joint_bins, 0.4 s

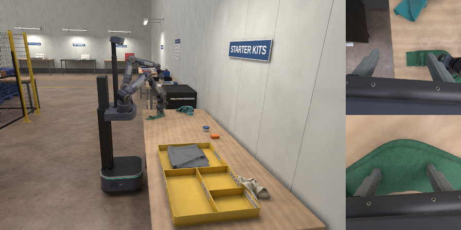R joints -43 73 -14 80 -4 40 68, 451 104 837, 0 0 -100, -47 -88 0, 81. L joints -1 12 -9 89 -13 55 -14, 520 325 1164, 37 -5 -93, -14 -99 0, 84. Torso joints 581. Base. Camera 209 -2293 1594, 15 94 -30, 99 -15 2

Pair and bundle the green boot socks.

128 129 128 127 128 129 128 179 128 128 128 128 128 128 128 196 128 128 128 128
